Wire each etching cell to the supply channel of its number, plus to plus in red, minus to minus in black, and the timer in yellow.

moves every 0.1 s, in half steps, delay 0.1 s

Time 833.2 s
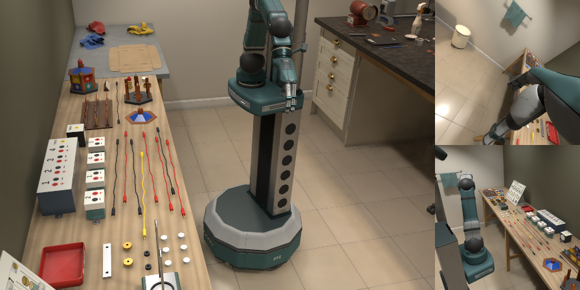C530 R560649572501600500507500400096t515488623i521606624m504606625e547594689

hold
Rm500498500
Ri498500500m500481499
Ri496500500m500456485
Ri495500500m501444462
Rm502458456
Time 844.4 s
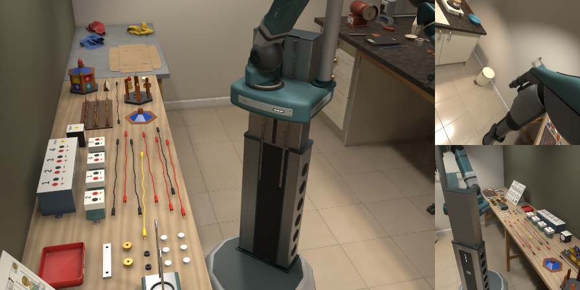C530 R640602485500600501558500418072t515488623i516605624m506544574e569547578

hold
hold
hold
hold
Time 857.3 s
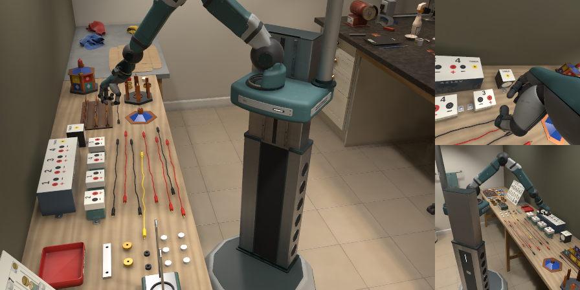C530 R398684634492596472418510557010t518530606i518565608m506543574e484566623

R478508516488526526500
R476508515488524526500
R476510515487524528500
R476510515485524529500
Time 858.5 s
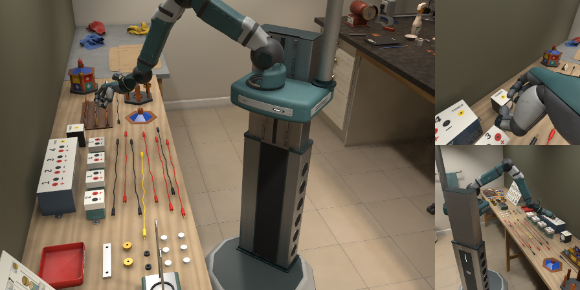C530 R385687640444574463442497582010t518530606i518565608m506543574e477576627

R576468472508492493500
R582476444510484490500
R568498421511478488500
R550516407511474488500
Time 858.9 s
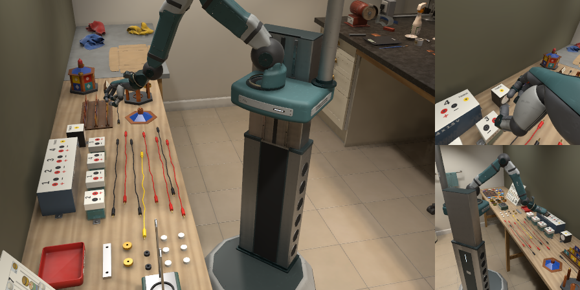C530 R400683630452580463434495575010t518530606i518565608m506543574e484566622

R542526401511472488500
R540526397510470490500
R541524396512468491500
R539526396512468491500
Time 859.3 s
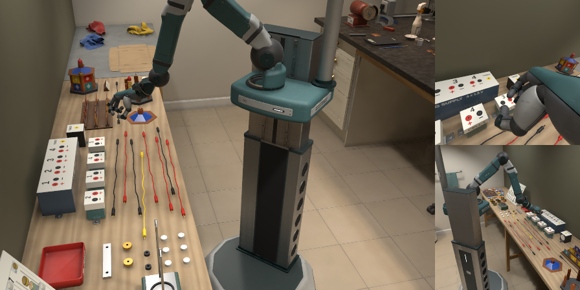C530 R410689610466586462419494559010t518530606i518565608m506543574e484565614

R539526396512468491500
R539526396512468491500
R539526396512466491500
R540532397510466493500
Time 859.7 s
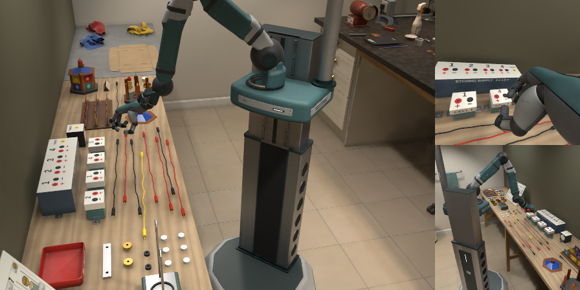C530 R419695589481591463407495537010t518530606i518565608m506543574e483566604

R538538401510466493500
R535548404509468494500
R533558410511468496500
R533570417510470497500
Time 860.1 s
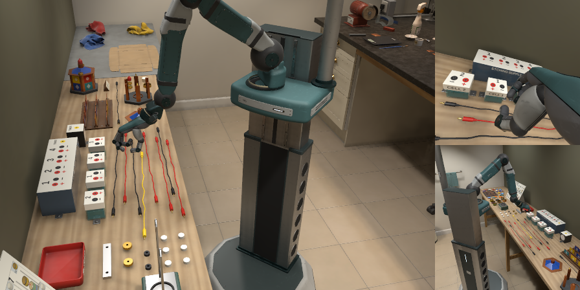C530 R427705570493594468401497514010t518530606i518565608m506543574e480572592

R529576422508474496500
R526582429507476498500
R525586434507476498500
R526588437507478498500
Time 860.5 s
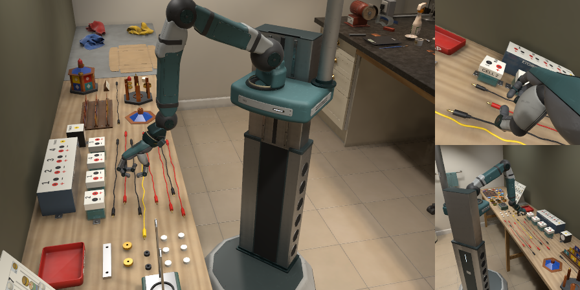C530 R433722556500596473400499495010t518530606i518565608m506543574e475586581

R524582443507480498500
R515552464503486500500
R506518485
hold
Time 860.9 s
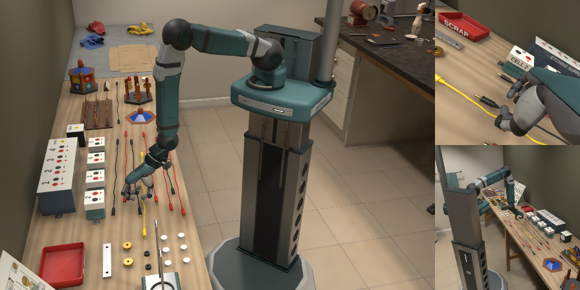C530 R436734548504597476401500485010t518530606i518565608m506543574e473597574

R502498501500500500500
R501502498
R504512485500498500500
R505524474500494500500
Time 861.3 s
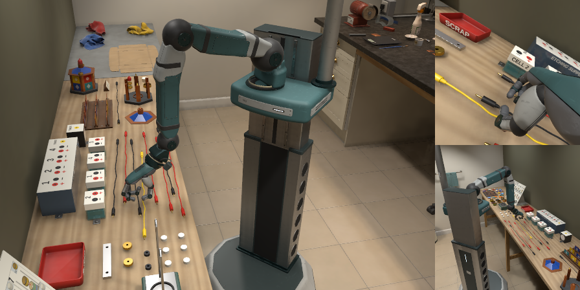C530 R436735547504597476401500484010t518530606i518565608m506543574e473597573

R505530471500494500500
R504530478500496500500
R501524488
R501520496
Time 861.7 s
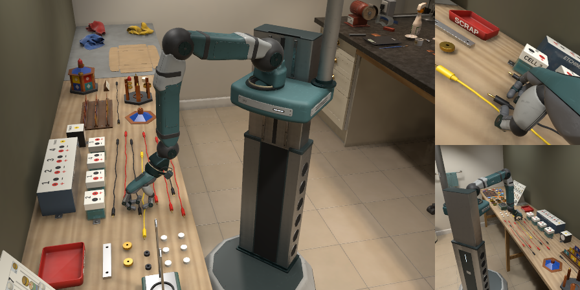C530 R437741542505597476402500481010t518529606i518565608m506543574e473603570

R501512498
Ri501495500
hold
Ri501495500
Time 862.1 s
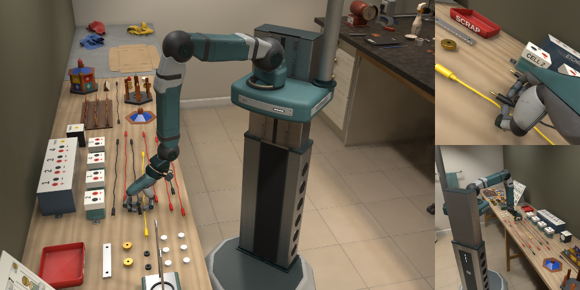C530 R438742542505597476402500481007t518530605i518561608m506543574e473604570

Ri500495500
Ri500495500
Ri500495500
Ri501495500
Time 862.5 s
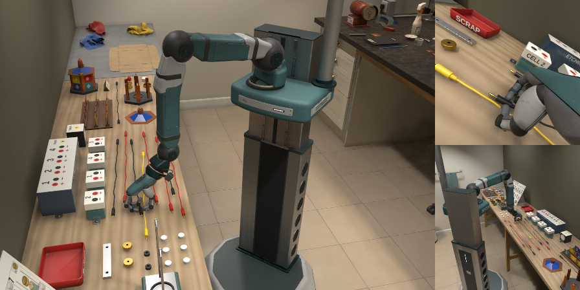C530 R438742542505597476402500481004t517530605i519556608m506543574e473604570

Ri501495500
Rt501503500i501496498
Rt501513496i502488492m500500498
Rt502522490i504481485m500500497
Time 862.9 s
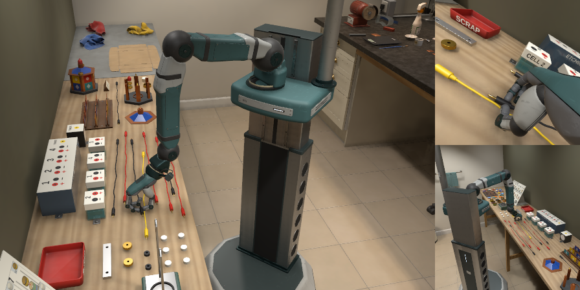C530 R438742542505597476402500481001t518532605i519553608m506543574e473604570

Rt503523488i505479483m500500497
R496508499500500500500t503523487i505478483m500500497
Rm500500497
R498508499t502523486m500500497
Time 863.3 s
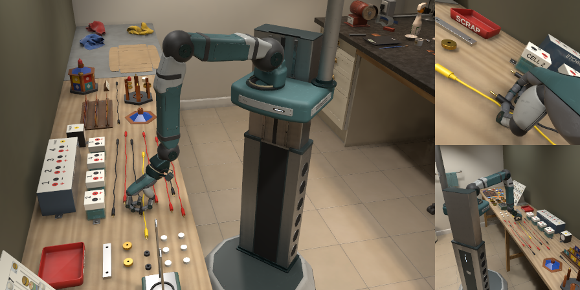C530 R438742542505597476402500481000t519534606i519554608m506544570e473604570

Rm500500497
hold
R497506500i505477482m500500497
R497494500
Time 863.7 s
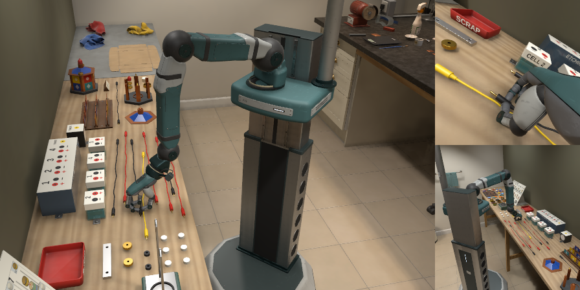C530 R438741542505597476402500481000t518535606i519554608m506544566e473604570

R496478502502498501500i506476482m500500497
R492454511507492508500
R489432522512484514500t502520487i505479484m500501498
R484424528517478518500t501517490i504482487m500501498
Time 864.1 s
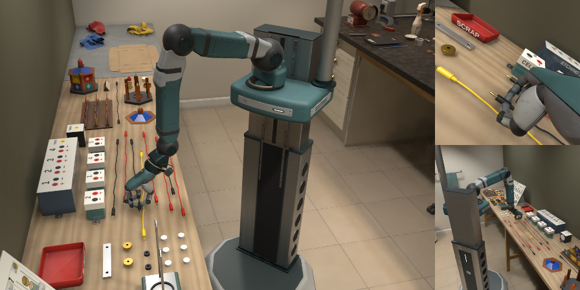C530 R436733544501598481403496475000t518534607i519553609m507544563e475596572

R479426531520476520500t501513493i503486491m500501498
R479432531523476520500t501511493i503487491m500501499
R479442531523476520500
R478454529523476520500
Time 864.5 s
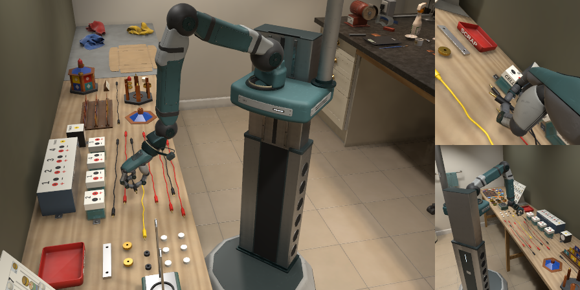C530 R431718552489599495410488457000t518534607i519554609m506545562e478583578

R478466526524476521500m500500501
R478476526524476521500
R478482526524478521500
R476486525525478519500
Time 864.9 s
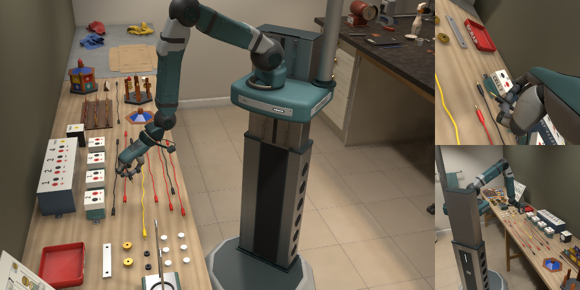C530 R426712557473596509422484440000t518534607i519554609m506545562e478580581

R477490523525478519500
R477494523525478519500
R479496524525480519500
R477494523527480521500
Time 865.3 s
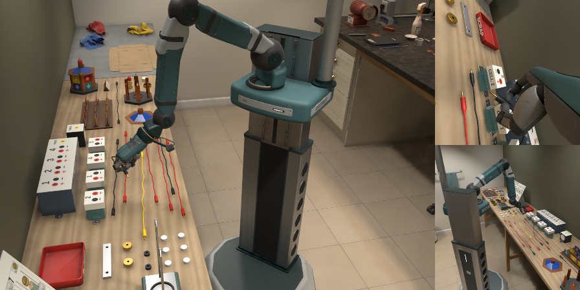C530 R420710563458588521435486425000t518534607i519554609m506545562e477580583

R477494523527480521500
R477494523528480519500
R479494524528480519500
R480494523528482519500
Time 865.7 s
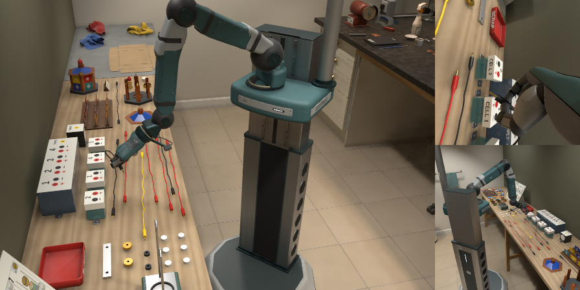C530 R415708568442576530449494414000t518534607i519554609m506545562e476582585

R480494523528482519500
R477494523530482520500
R477494523530484520500
R473496522531484519500
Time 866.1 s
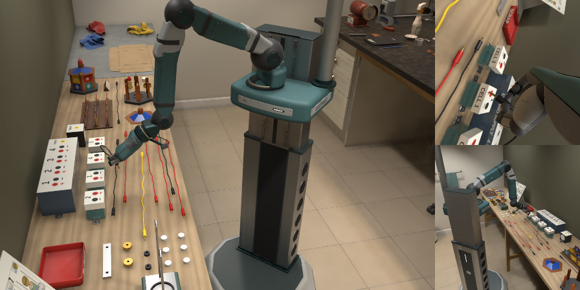C530 R410707573428559536460507409000t518534607i519554609m506545562e474584586

R469500521531486519500
R454508515528488516500
R438516506522490514500
R431524495514494508500t500513493i503486491
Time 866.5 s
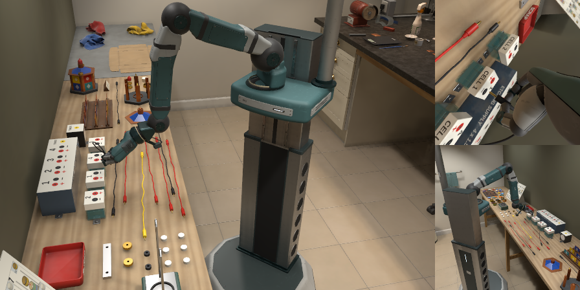C530 R400707576418542538467521408000t518534607i519554609m506545563e471590588

R433528489t501515491i504483488
R457518490t501518489i504482486
Rt502520487i505480484
Rt502519488i505480485
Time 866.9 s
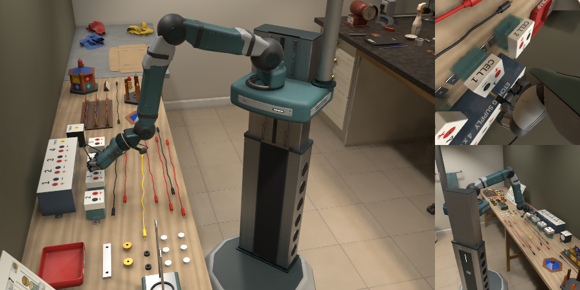C530 R390711574417540539468523408000t518534607i519554609m506545563e468596588

Rt501516491i503483488m500500499
Rt501512493i503487491
R498500499
hold
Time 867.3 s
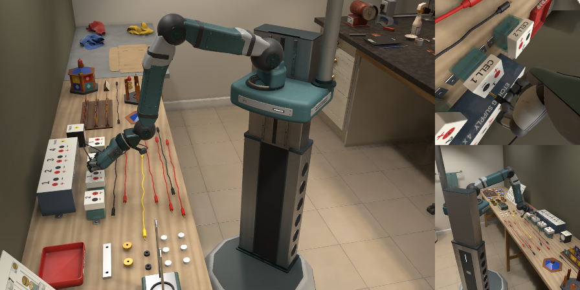C530 R391711574417540539468523408000t518534607i519554609m507545562e468596588

R500504500498502496500
R500514497492506487500
R495516496491506486500
R492512497
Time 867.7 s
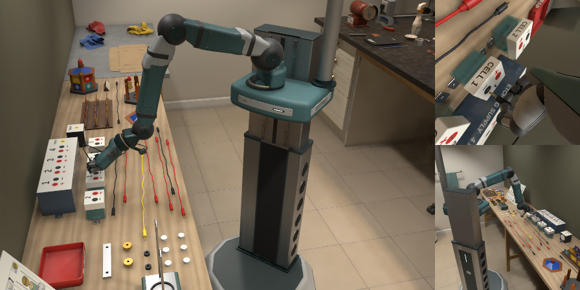C530 R390714574421547540467521408000t518534607i519554609m507545562e468596588

R490508497
R490506497
R492506497500500500500
R494506498
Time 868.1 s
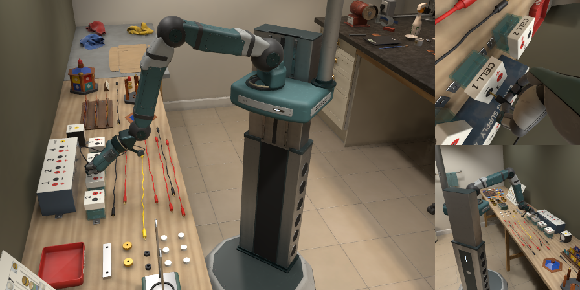C530 R388715573422548540466521408000t518534607i519554609m507545562e468598587

R498506499498500503500t501514492i503484489m500500501
R503506500496502509500t502516490i504482487
R509504502492502517500t503519488i505480485
R515500504490502523500t504521486i505479483
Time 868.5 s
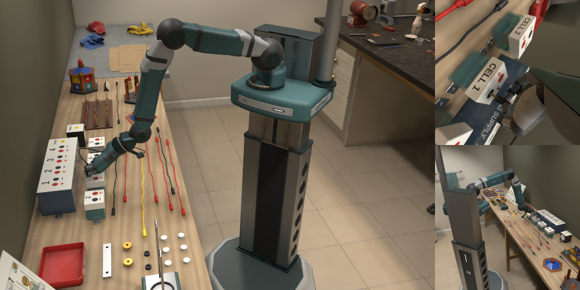C530 R389716573419544539465516408000t516534607i519554609m506545562e467601587

R519498505488502526500t504523485i505477481
R520500503485502529500t505524484i506476480
R518502503489502524500
Rt505524483
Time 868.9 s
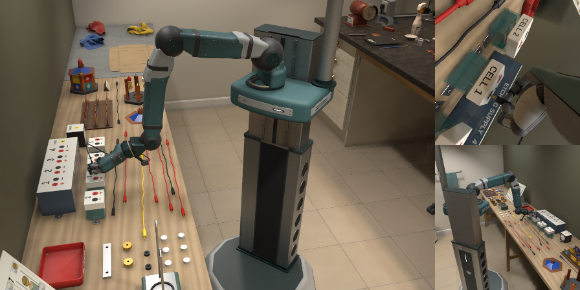C530 R392715574413532537462501408000t517534607i519553609m507545562e465607587

hold
hold
R503502500500500500500
R504502501
hold
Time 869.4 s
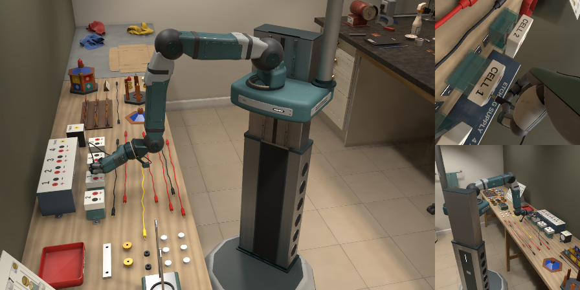C530 R392715574412531536462500408000t517534607i519554609m507545562e465608587

hold
R502506501
R502510501
R503512500
